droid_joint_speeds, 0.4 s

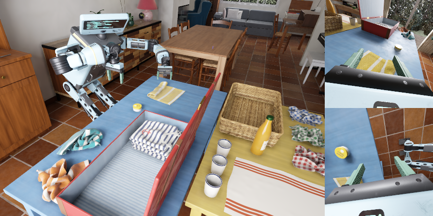R joints 145 55 -91 117 107 -99 -28, 446 -254 161, 0 -1 -100, -100 -1 0, 85. L joints 122 33 -98 81 -13 19 -84, 679 15 128, 38 -90 -22, -93 -38 -4, 84. Torso joints 288. Base. Camera 1235 -1241 740, -34 77 -54, 90 43 4

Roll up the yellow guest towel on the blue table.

[0.00, 0.00, 0.00, 0.00, 0.00, 0.00, 0.00, 0.22, -0.18, 0.18, 0.26, -0.28, -0.34, 0.89, -0.22, 0.24, -0.002, 0.000, 0.000, 0.000]
